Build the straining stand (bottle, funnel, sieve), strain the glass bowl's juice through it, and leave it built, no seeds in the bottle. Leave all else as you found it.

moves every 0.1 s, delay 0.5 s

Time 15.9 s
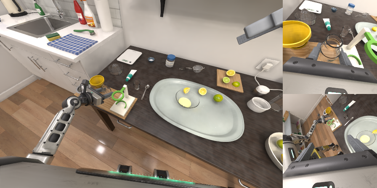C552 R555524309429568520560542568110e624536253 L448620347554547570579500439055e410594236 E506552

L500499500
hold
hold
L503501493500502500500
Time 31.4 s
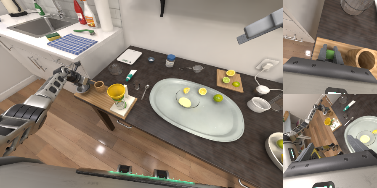C552 R555524309429568520560542568110e624536253 L409631381525583550590500456021e407574283 E506552

L536467483500501500500e495504489
L542472480
L544474479500501500500
L545475479500502500500
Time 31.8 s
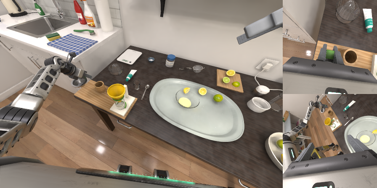C552 R555524309429568520560542568110e624536253 L413613379524583551590500456021e402573280 E506552

L544476480
L540478482
L534482485500501499500
L523487490
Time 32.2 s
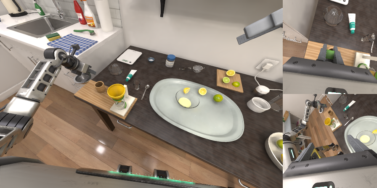C552 R555524309429568520560542568110e624536253 L429601371524583551590501456021e400575276 E506552

L514492494e507503504
L507496497
hold
hold
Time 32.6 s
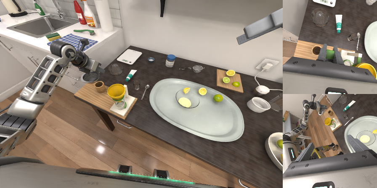C552 R555524309429568520560542568110e623536253 L446591363525582551589501454021e403576277 E506552

hold
hold
L506500497
L514500493499501500500
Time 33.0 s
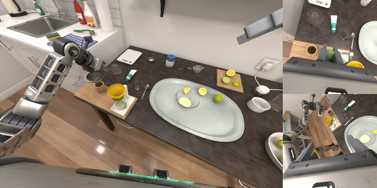C552 R555524309429568520560542568110e624536253 L450589361526582550589500454021e404577278 E506552

L524500488
L531500485500501501500
L538501482
L541501480499501500500
L538502482
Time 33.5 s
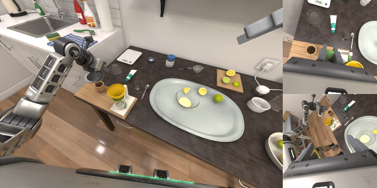C552 R555524309429568520560542568110e624536253 L453589360526583550589500454021e405577278 E506552

L530505485500501500500e518509501
L518512490500501500500
L509519495
L503520499
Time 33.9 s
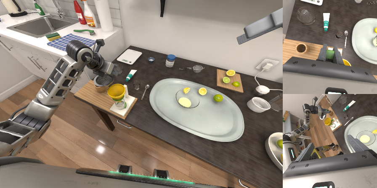C552 R555524309429568520560542568110e623536253 L468589353526583549588500453021e411580280 E506552

L501518500
L499514500
L499510500
L499505500
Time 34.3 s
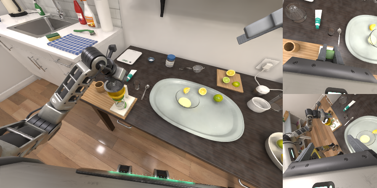C552 R555524309429568520560542568110e623536253 L477594348527583549588500452021e416584279 E506552

L500502500
hold
hold
R501508501502499498460 L500500500500500500524
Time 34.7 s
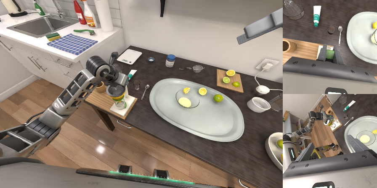C552 R555524309429568520560542568110e624536253 L477600348527583549588500452021e416586276 E506552

R501518502503499496460 L500499500
R503530503505498493460 L499492498
R504539503507497491474 L497484496
R505546504508497489500 L495476494
R505550505509497488500 L490471493500500500540
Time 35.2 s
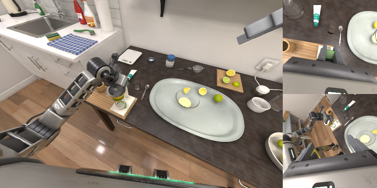C552 R555525309429568520560542568110e624536253 L477601348527583549588500452026e416586276 E506552

R505552506510496488500 L478475495500502500540
R505552505510496488500 L466483497501503499535e477492490
R505551505509497487500 L457492499501503499500e471493481
R505551505509497487500 L453498500501504499500e468491477
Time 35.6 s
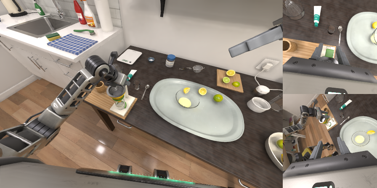C552 R556539310437573524561529573045e625539247 L476596347527583549588500452045e415584277 E506552

R505551506509496488500 L451500501501504500500
R505551506509496488500 L451500501501504500500
R505551506510497488500 L451499501501504499500
R505551506510497487500 L451500501501503499500e478488476
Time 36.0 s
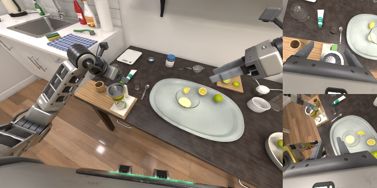C552 R558561313449580532561507579045e627541239 L465587345529582549586500449110e405581274 E506552

R505550506510497487500 L451500501501503500500e483489479
R506548506509497488500 L453500500501504500500e486490482
R505542505508497489500 L459499500e490491487
R504534504507497491500 L467500500500502500500
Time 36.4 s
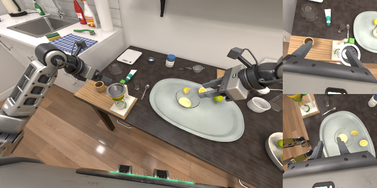C552 R560583315462583540555486582045e626545237 L444587345532581548583500444110e392575263 E506552

R503524503505498494500 L477500501500502500500
R502515502503499496500 L486500501
R501507501 L493500500
L498500500500500500500
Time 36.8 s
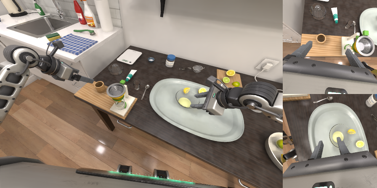C552 R563605318475583550547465581045e624553236 L424586346536580548580500440110e386571255 E506552

L500500500
hold
hold
hold
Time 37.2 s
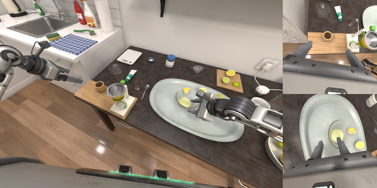C552 R563614319480581555541456580045e622557236 L415586346537580547578500438110e384569254 E506552

R500506504
R501514508
R501521510500501500500
R500524511
R499522511
R498518511
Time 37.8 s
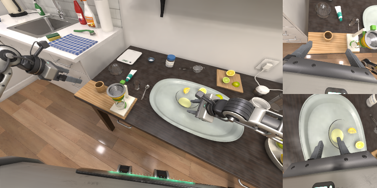C552 R564615319480581555541456580045e622558236 L415586346537580547578500438110e384569254 E506552

R497516510
R497515509
R497512508
R498509507
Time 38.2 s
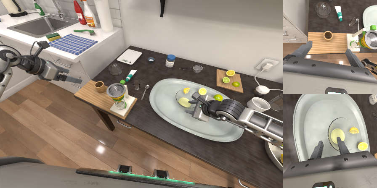C552 R564624323481581555542456579045e618564239 L415586346537580547578500438110e384569254 E506552

hold
hold
R500500500
R500500500500500500460
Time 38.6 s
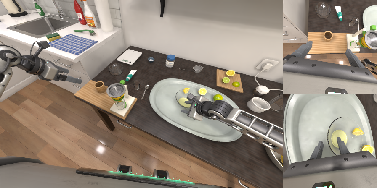C552 R563630327481581555542456579045e615569241 L415586346537580547578500438110e384569254 E506552

R500500500500500500460
R499500500500500500463
R500500500
hold
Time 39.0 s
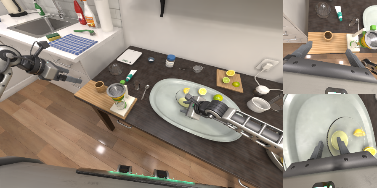C552 R562632329481581555542456579045e614569242 L415586346537580547578500438110e384569254 E506552

hold
hold
hold
hold
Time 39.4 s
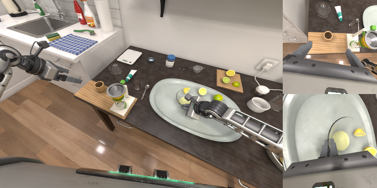C552 R562632329481581555542456580005e614570242 L415586346537580547578500438110e384569254 E506552

R500493500
R500486500
R500480500
R500477500
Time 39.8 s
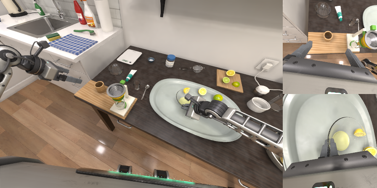C552 R562632329481581555542456580005e614570242 L415586346537580547578500438110e384569254 E506552

R500476500
R499478500
R500483500
R500488500
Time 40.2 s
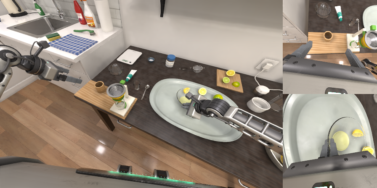C552 R562628329481581555542457580005e615568242 L415586346537580547578500438110e384569254 E506552

R500494500
hold
hold
hold
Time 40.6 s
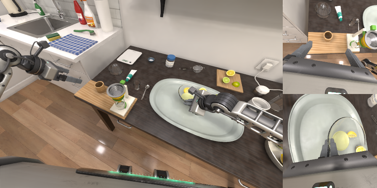C552 R562619329481581555542456580005e617564242 L415586346537580547578500438110e384569254 E506552

R495495498501498500500e502496502
R490489496501496500500
R485482495501495500500
R480477493500494500500
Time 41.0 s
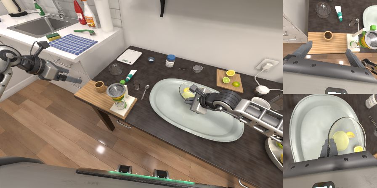C552 R562617329481581555542456580005e617564243 L415586346537580547578500438110e384569254 E506552

R474471491500492500500
R470466489499490501500
R468464488499490501500
R466464488499490501500
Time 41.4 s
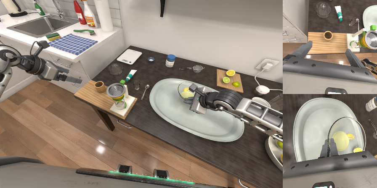C552 R558613327478581554538456581005e618562244 L415586346537580547578500438110e384569254 E506552

R464466488499489502500
R462468487499488502500
R459472485499487502500
R456476485498486502500
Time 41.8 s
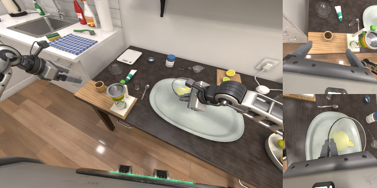C552 R546599323470582550528458586005e617561249 L415586346537580547578500438110e384569254 E506552

R454481484497485503500
R453485484497485504500
R452490483497485504500
R451493483497485504500
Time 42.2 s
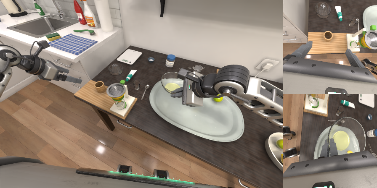C552 R529586317460582542513460591005e611562260 L415586346537580547578500438110e384569254 E506552

R451495483496484504500
R452495483496484504500
R452494483496485504500
R452495482496485504500
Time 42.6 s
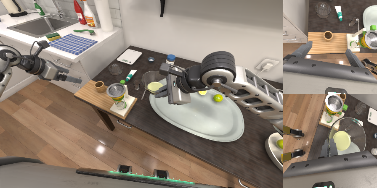C552 R509579310449581527494465594005e600564273 L415586346537580547578500438110e384569254 E506552

R452495483496485504500
R455496484496485505500
R464498489494488505500
R476501495492492505500
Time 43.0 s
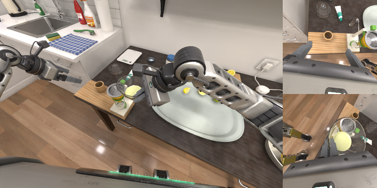C552 R488577303440580509474471592005e584566283 L415586346537580547578500438110e384569254 E506552

R489503501491496505500
R498504505492499504500
R502503505494501502500
R502502503497501501500
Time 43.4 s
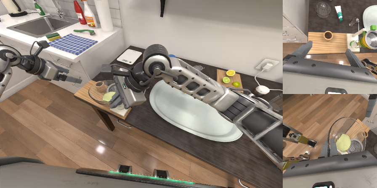C552 R469576296436576489456476587005e568566289 L415586346537580547578500438110e384569254 E506552

R501501501499500501500
R500500500
hold
hold
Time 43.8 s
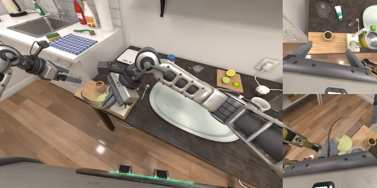C552 R466578297433571478454484588005e566568288 L415586346537580547578500438110e384569254 E506552

R501498504496500502500
R502496507492500504500
R502496509489501504500
R503496510488501504500
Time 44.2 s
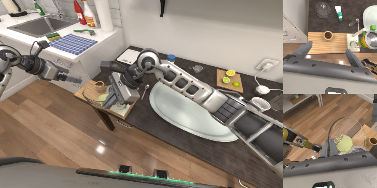C552 R467578297432570477455485588005e566569287 L415586346537580547578500438110e384569254 E506552

R503495511487500505500
R503495510486500505500
R503496509487500504500
R503497508489500504500
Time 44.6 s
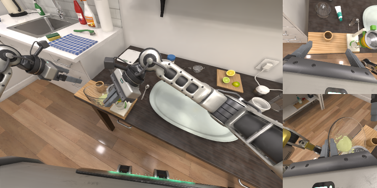C552 R467577300429564470455492589005e566570287 L415586346537580547578500438110e384569254 E506552

R502497507490500504500
R502496507490500504500
R502496507491500504500
R502497506491500503500
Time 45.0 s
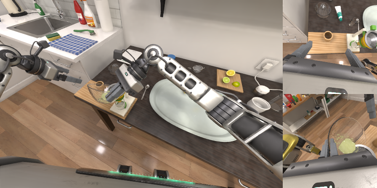C552 R469575304426552459455507589005e564571286 L415586346537580547578500438110e384569254 E506552

R502496506491500503500
R502496506491500503500
R502496506492500503500
R502495507492500503500
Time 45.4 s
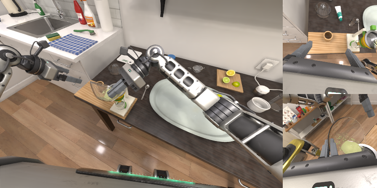C552 R470574307423541451455518587005e562572286 L415586346537580547578500438110e384569254 E506552

R503494507491500503500
R502494507490500504500
R502495507490500504500
R503495508490500503500
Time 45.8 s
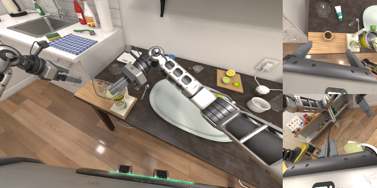C552 R470573310422531446454528584005e560572286 L415586346537580547578500438110e384569254 E506552

R503494508491500503500
R503494509491501504500
R503494509490500504500
R503495508490500503500
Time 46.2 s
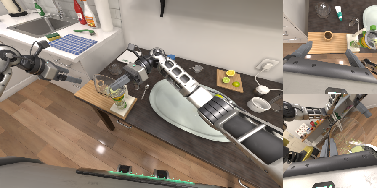C552 R471570313420519443452537579005e557571287 L415586346537580547578500438110e384569254 E506552

R502495507491500503500
R502496507492500503500
R502497506494500502500
R501498504496500502500
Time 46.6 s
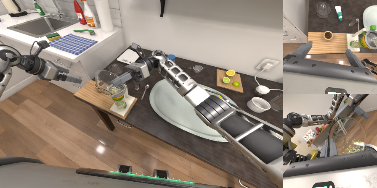C552 R473568317420507441450546573005e554570288 L415586346537580547578500438110e384569254 E506552

hold
hold
R500500500500500500500
R500500500
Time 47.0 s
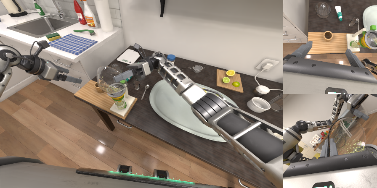C552 R474567320420497440448553567005e552569288 L415586346537580547578500438110e384569254 E506552

hold
hold
R499501497503500499500
R498503493507500498500
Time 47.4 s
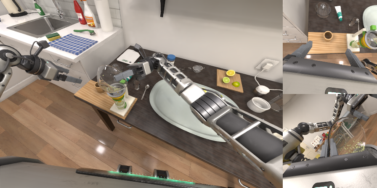C552 R474566320420495441448553566005e551569289 L415586346537580547578500438110e384569254 E506552

R497505490510500497500
R497506488513500496500
R496507486516500495500
R496508485517500495500
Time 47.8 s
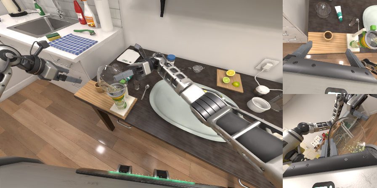C552 R474567320420497441448553567005e552569289 L415586346537580547578500438110e384569254 E506552

R495505485518500495500
R495501486518499494500
R496497487518500494500
R497494488518500495500e508497502
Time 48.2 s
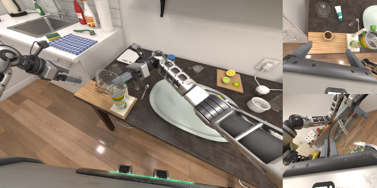C552 R472569315420513442451542576005e556571287 L415586346537580547578500438110e384569254 E506552

R498494488517500495500
R500495489517501494500
R509499494516504493500
R520503500514507493500
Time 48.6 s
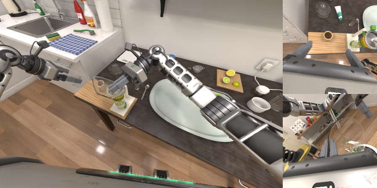C552 R470570309422536448454525585005e561570287 L415586346537580547578500438110e384569254 E506552

R533509506511510492500
R542513511509513492500
R546515513508514492500
R547515514507515492500
